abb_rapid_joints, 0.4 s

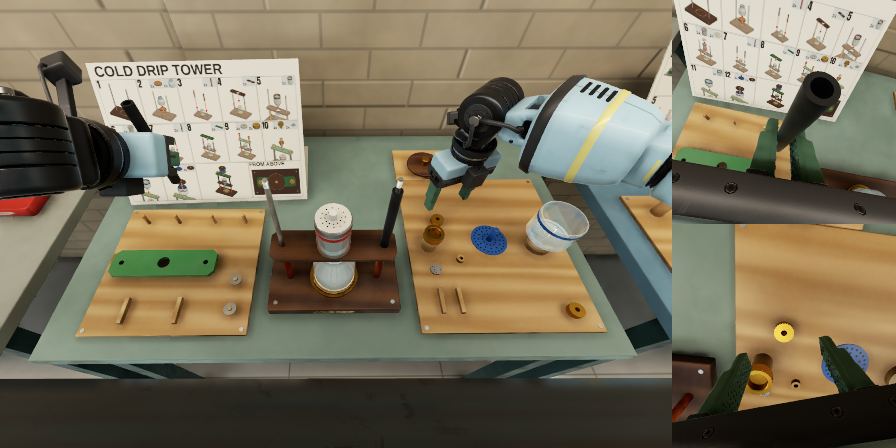R joints 105 35 -92 79 -97 80 -156, 581 -229 86, 0 1 -100, 35 -94 -1, 73. L joints 134 61 -110 135 48 -71 84, 511 250 260, 71 0 -70, 1 -100 0, 14. Torso joints 419. Base. Head 0 55. Camera 179 0 568, 57 0 -82, 0 -100 0
T_ROB_R: MoveAbsJ [104.6,35.4,-92.0,78.7,-96.6,79.9,-156.2], vmax, fine, tool0;
T_ROB_R: g_MoveTo 73.0;
T_ROB_L: MoveAbsJ [133.6,60.7,-110.2,134.7,47.6,-71.2,84.3], vmax, fine, tool0;
T_ROB_L: g_MoveTo 14.0;
Set_torso [419.5];
Set_base [0.0,0.0,0.0];
Set_head [-0.1,55.0];

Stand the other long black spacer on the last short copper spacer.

T_ROB_R: MoveAbsJ [104.3,35.2,-92.2,78.5,-96.7,79.6,-156.4], vmax, fine, tool0;
T_ROB_L: MoveAbsJ [139.9,47.2,-103.8,137.6,59.0,-82.0,94.8], vmax, fine, tool0;
T_ROB_L: g_MoveTo 0.0;
Set_torso [420.9];
Set_base [0.2,0.0,0.0];
